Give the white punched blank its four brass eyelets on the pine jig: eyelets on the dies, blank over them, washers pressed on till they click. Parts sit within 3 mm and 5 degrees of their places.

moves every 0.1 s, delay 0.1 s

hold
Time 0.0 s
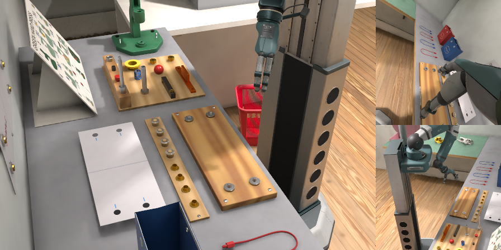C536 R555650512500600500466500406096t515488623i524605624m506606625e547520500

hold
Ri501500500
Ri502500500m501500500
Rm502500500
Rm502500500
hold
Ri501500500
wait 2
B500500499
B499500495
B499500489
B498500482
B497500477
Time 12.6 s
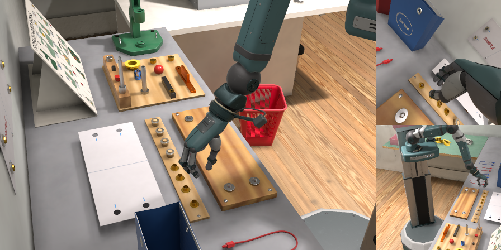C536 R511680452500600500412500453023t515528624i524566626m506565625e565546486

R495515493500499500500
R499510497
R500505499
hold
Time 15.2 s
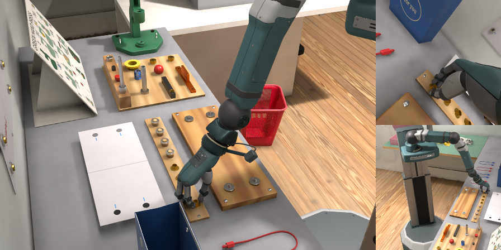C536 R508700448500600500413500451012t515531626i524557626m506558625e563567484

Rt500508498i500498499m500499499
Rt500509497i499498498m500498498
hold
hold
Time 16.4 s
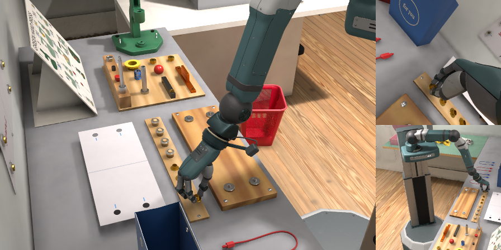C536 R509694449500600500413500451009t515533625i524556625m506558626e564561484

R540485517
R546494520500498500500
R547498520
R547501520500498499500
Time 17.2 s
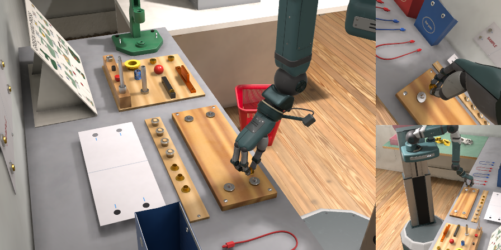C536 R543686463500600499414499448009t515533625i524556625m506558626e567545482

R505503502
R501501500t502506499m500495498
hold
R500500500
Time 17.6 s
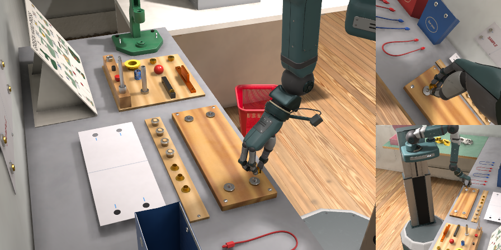C536 R546687464500600499415499448009t515533625i524556625m506558626e567547482

Rm500500499
hold
hold
R500507500
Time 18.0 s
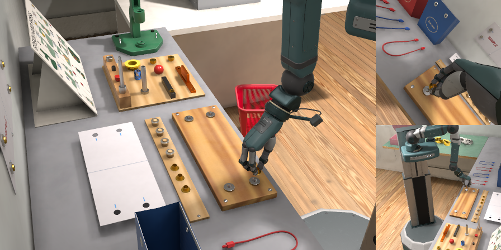C536 R546688464500600500415499448007t515534625i524557626m506555624e567547482

R500514500
R500515500
R500512501
R500509501
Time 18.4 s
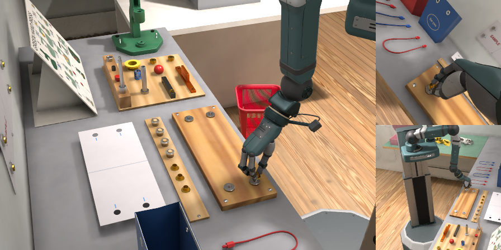C536 R546693464500600500415500448007t515534625i524557626m506555624e566553481

R500507500t501504499i499497499m500500501
R500504500t500501500i500499500m500500501
Rt500499500i500501500m500501500
Rt500497500i500503500m500503499
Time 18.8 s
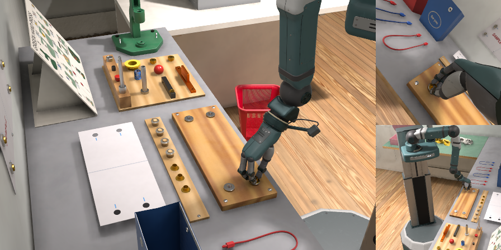C536 R546695464500600500415499448007t515534625i524557626m506555625e566555481

Rt500495500i500505500m500506500
Rt501493500i500508500m500510501
Rt500495499m500507501
Rt500498499
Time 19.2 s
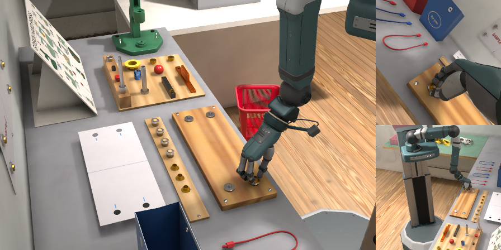C536 R546695464500600500415499448018t515529625i524562626m506561624e566555481

Rm500501500
Ri499500500
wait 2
R500493500
R497486500
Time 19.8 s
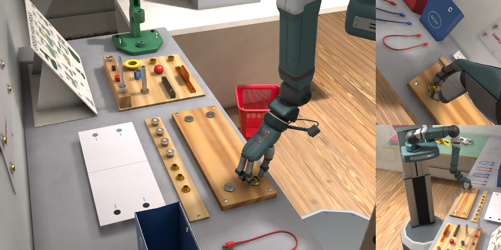C536 R546695464500600500415499448024t515527624i523566626m506565625e566555481

R486483499500501500500
R473483498500503500500
R461489497500504499500
R452496496500505499500
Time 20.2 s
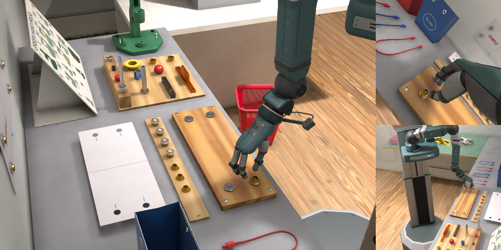C536 R540689464499600500414499450024t515527624i523566626m506565625e566548483

R449499496500505500500
R449500497500504501500
R451502497500504501500
R454504497500504500500
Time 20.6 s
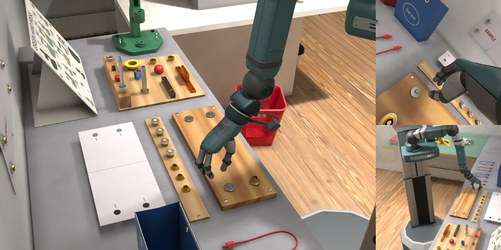C536 R519688462500600500410500456024t515527624i523566626m506565625e563550488

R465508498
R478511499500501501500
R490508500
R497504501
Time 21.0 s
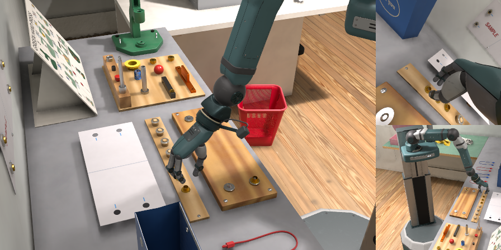C536 R503691461500600500409500459024t515527624i523566626m506565625e561558491

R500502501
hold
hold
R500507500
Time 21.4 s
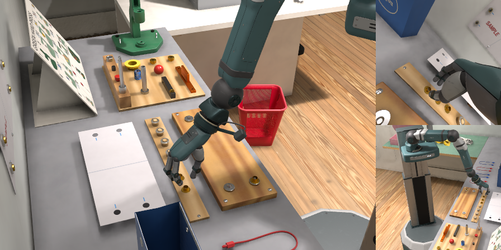C536 R502692461500600500409500459024t515527624i523566626m506565625e560559491

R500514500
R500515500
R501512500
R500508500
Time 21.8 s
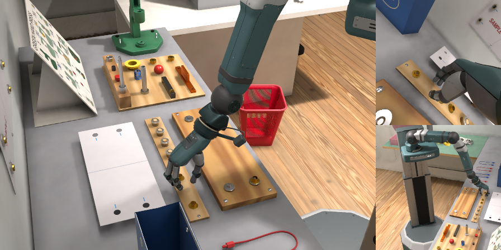C536 R502697461500600500409500459024t515527624i523566626m506565625e560564491

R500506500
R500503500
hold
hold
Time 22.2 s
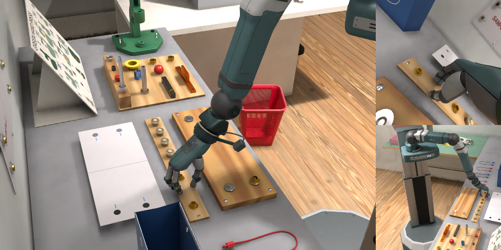C536 R502700461500600500409500459024t515527624i523566626m506565625e560567491

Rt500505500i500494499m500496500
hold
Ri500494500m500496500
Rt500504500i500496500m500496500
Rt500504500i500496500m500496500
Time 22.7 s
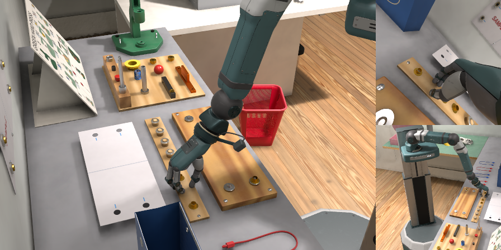C536 R502700461500600500409500459015t515532624i523560625m506561625e560567491

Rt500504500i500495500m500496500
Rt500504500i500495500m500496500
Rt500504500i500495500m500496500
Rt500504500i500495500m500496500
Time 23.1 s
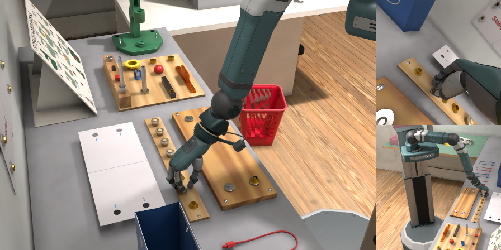C536 R502700461500600500409500459005t515536624i524555626m506557625e560567491

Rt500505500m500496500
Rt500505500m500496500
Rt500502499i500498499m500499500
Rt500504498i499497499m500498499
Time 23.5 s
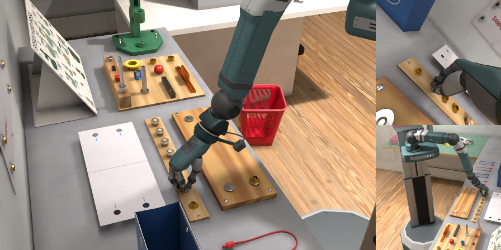C536 R502700461500600500409500459000t515540625i524551626m506552625e560567491

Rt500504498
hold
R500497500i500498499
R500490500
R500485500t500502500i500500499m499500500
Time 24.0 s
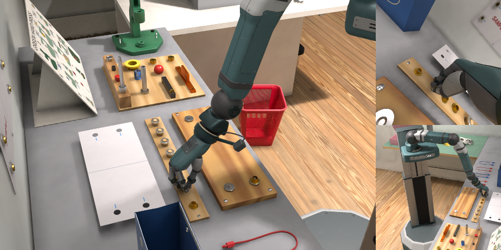C536 R502699461500600500409500459000t515541624i524550625m507551625e560566491

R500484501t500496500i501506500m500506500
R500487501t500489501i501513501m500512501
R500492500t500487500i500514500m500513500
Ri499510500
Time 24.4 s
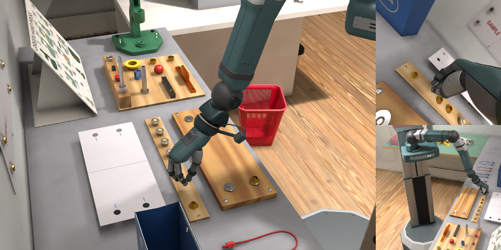C536 R502693461500600500409500459004t515538624i525556625m506557625e560560491

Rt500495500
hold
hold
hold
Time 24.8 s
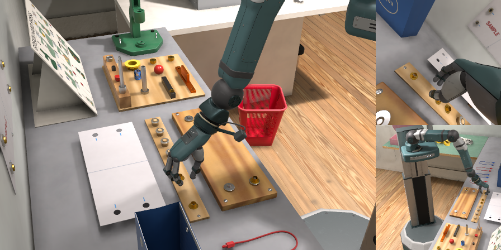C536 R502693461500600500409500459023t515528624i524565625m506565625e560560491

hold
R503499493500499500500
R505499485500497500500
R507499478500496500500
R509500474500495500500
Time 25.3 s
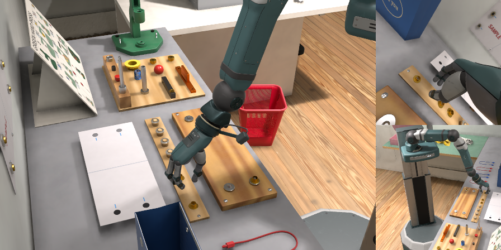C536 R504692457500600500410500457023t515528624i524565625m506565625e561560489

R509500476500495500500
R507499482500497500500
R504499490500498500500
R502500495
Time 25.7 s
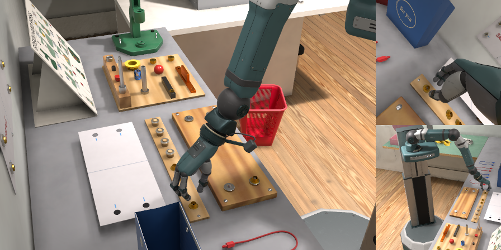C536 R507692448500600500413500451023t515528624i524565625m506565625e564560484

R501500497
hold
hold
hold
R500507501
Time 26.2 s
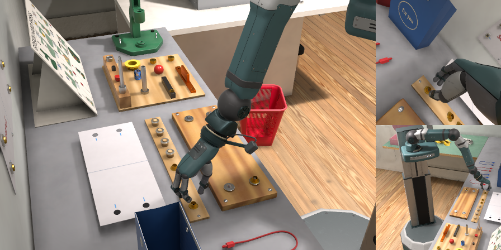C536 R507692447500600500413500451023t515528624i524565625m506565625e564561483

R500514501
R500515500
R500512500
R501509500
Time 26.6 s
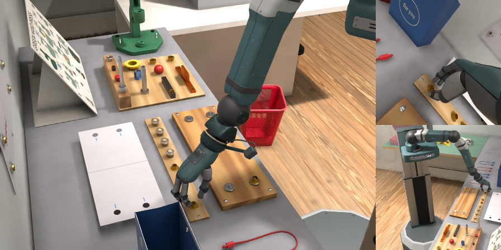C536 R507697447500600500413500451023t515528624i524565625m506565625e564565483

R500506500
hold
hold
R500500500t500506500i500495500m500496500
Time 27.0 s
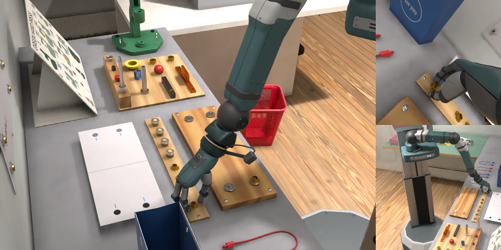C536 R507700447500600500413500451023t515528624i524565625m506565625e564568483

hold
Rt500506500i500495500m500496500
Rt500505500i500495500m500496500
Rt500505500i500495500m500496501
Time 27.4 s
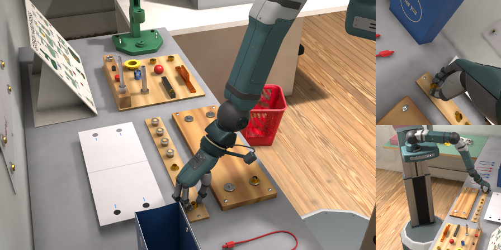C536 R507700447500600500413500451014t515533625i524561625m506562625e564568483

Rt500505500i500495500m500496500
Rt500503499i500499499m500499499
Rt500506498i499498499m500498498
hold
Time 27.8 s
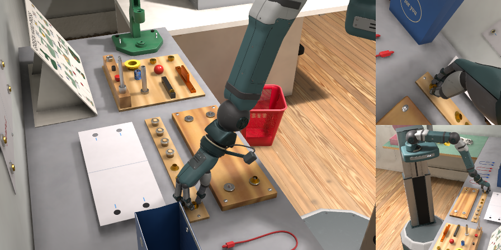C536 R507700447500600500413500451010t515534625i524557626m506560626e564568483

hold
R500494500
R501486501
R504477503
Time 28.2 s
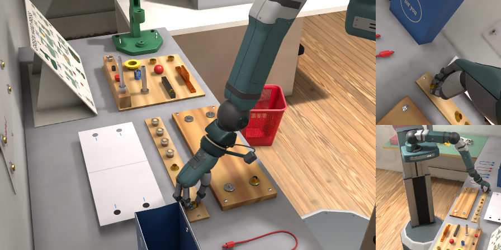C536 R507699447500600500413500451008t514536625i524558626m506559625e564567483

R510471505
R521473511t502503499
R532481517
R537491520
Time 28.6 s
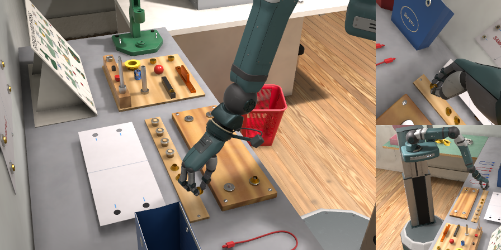C536 R512688449500600500413499451008t514536624i524558626m506558624e565554484

R537498520
R529502516
R520505511
R511505505
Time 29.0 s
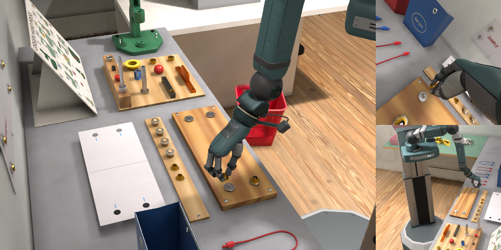C536 R527686457500600500413499451008t515535624i524558626m506558624e566547484

R505503502
hold
R500501500500500500500
hold
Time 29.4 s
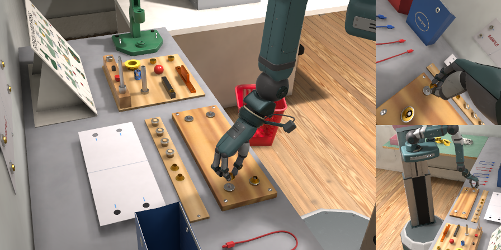C536 R530687459500600500413500450008t515535624i524558626m506558624e566548484

hold
hold
R500507501
R500514501
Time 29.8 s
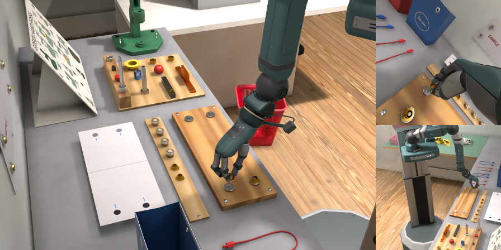C536 R530688459500600500413500450008t515535624i524558626m506558624e566548484

R500514500
R500511500
R501509500
R501507501t500503499
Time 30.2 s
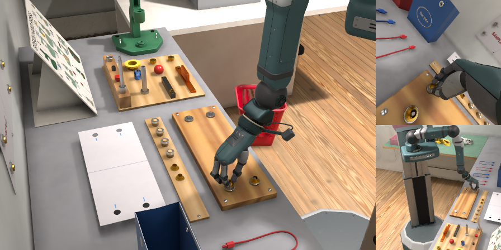C536 R530694459500600500413500450008t515535624i524558626m506558624e565553483

R500504500t500501500i500499500
Rt500499500i500501500m500501500
Rt500497500i500503500m500504500
Rt500495500i500505500m500506500
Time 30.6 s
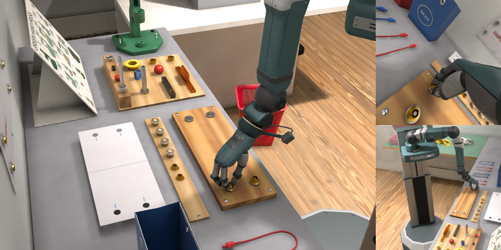C536 R530695459500600500413500450010t515534625i524559626m506559624e565555483

Rt500493500i500507500m500506501
Rt500495500i500505500
hold
hold
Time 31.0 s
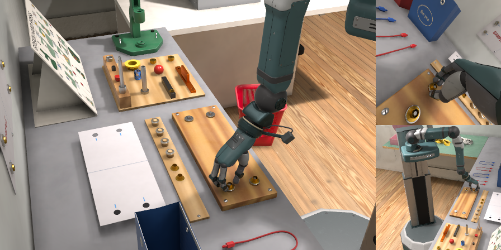C536 R530695459500600500413500450023t515528624i524566626m506565625e565555483

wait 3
R500493501
R497485502
R486482506500502500500
R474484511500505500500m500501500
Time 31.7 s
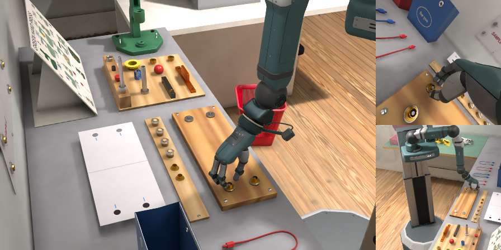C536 R529692459500600500413500451023t515528624i524566626m506565625e565552484

R462490515500507500500
R454496518500508500500
R453501520500508500500
R456504520500507500500
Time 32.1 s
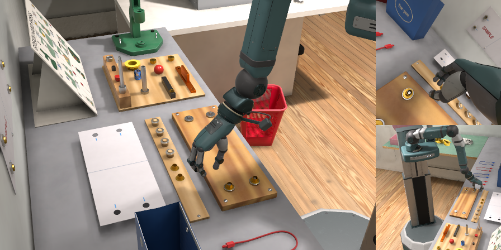C536 R514688465500600500409500459024t515528624i524566626m506566625e562550491

R466508515500505500500
R479511510
R490509505500501501500
R496504502
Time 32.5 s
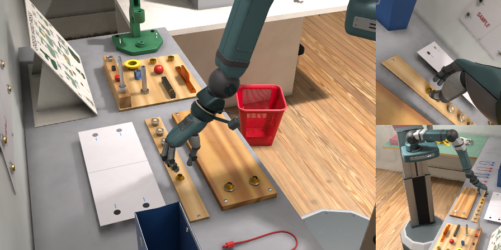C536 R500691471501600500406501466024t515528624i524566626m506566625e558557496

R499501501
R500501501
hold
hold
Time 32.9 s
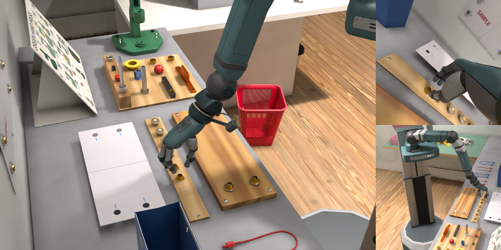C536 R498692472500600500406500467024t515528624i524566626m506566625e558559497

hold
R501507500
R501514500
R500515500
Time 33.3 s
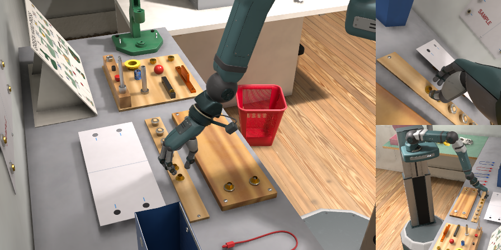C536 R499694472500600500406500467024t515528624i524566626m506566625e558560497

R500512501
R500508501
R500506500
R500503500
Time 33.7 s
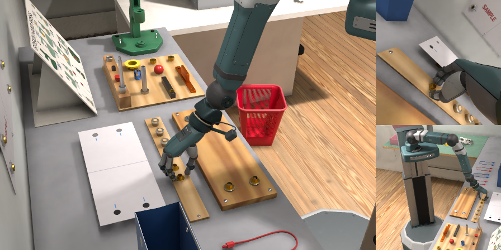C536 R499699472500600500406500467024t515528624i524566626m506566625e558565497

hold
Rt501505500i500493500m500495500
hold
Rt500505500i500493499m500495500
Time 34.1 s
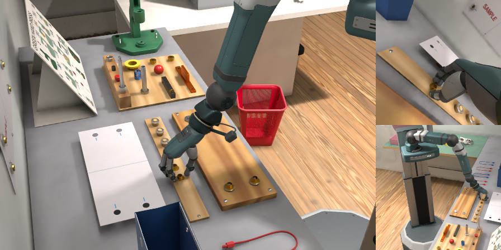C536 R499700472500600500406500467019t515530624i524563626m506564625e558566497

Rt500504500i500493499m500495500
Rt500504500i500494500m500495500
Rt500499500i500495500m500497500
Rt500504499i499500499m500499499
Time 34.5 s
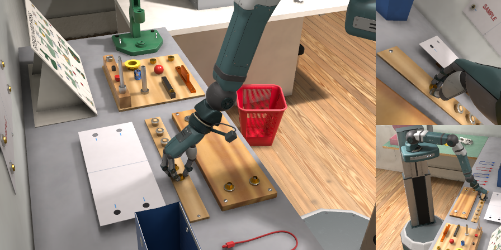C536 R499700472500600500406500467010t515533625i524556626m506559626e558566497

Rt501505498
Rt501508498i500499499m500497499
Rt501506499
Ri500496499
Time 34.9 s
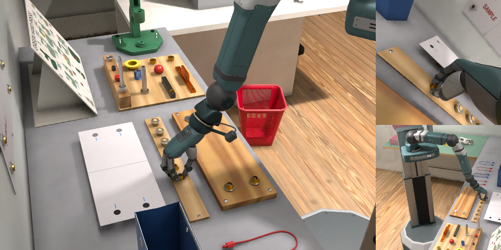C536 R499700472500600500406500467009t515534624i524557625m506560626e558566497

hold
hold
R501494500
R501485501
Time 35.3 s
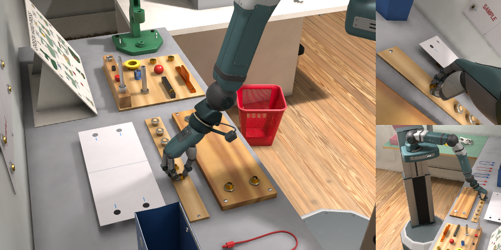C536 R499699472500600500406500467009t515534625i524556625m506559626e558566497

R501474506500501500500
R504469513500502500500
R509474526500504500500
R513483538500506500500
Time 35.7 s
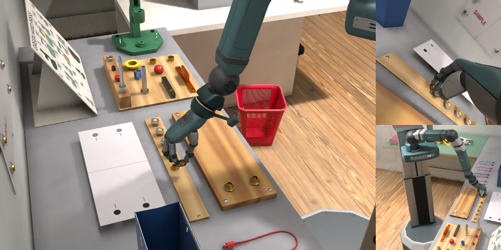C536 R500688476499600500405499469009t515534625i524556625m506559626e558556498

R514492545500508499500
R515498547500509499500
R515500547500509500500
R515500548500509500500
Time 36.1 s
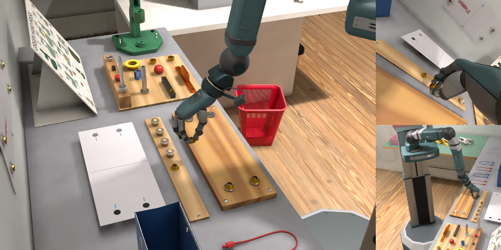C536 R508685497499600499402499482009t515534625i524556625m506559626e556547510

R515500548501509500500
R515500549500510499500
R516501549500511499500
R516501548500510500500
